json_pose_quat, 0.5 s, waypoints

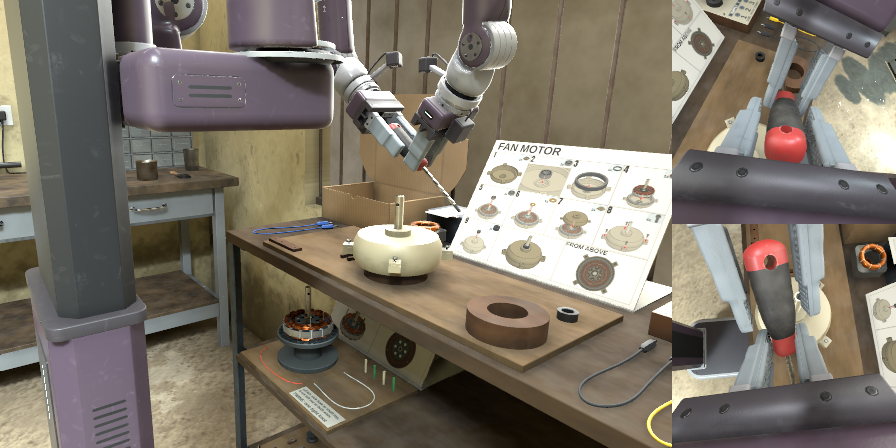R 388 -89 256, 8 61 -79, 99 6 14, 27. L 384 -56 276, 13 -75 -65, -99 -17 0, 49. Base. Camera -242 -705 352, 57 78 -24, 81 -59 1
{"right": {"position": [0.388, -0.089, 0.256], "rotation": [0.185, -0.632, -0.703, -0.269], "gripper": 0.027}, "left": {"position": [0.384, -0.056, 0.276], "rotation": [0.270, 0.693, -0.585, 0.324], "gripper": 0.049}, "base": [0.000, 0.000, 0.000]}

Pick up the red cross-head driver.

{"right": {"position": [0.387, -0.089, 0.256], "gripper": 0.018}, "left": {"rotation": [0.270, 0.692, -0.585, 0.325], "gripper": 0.003}}
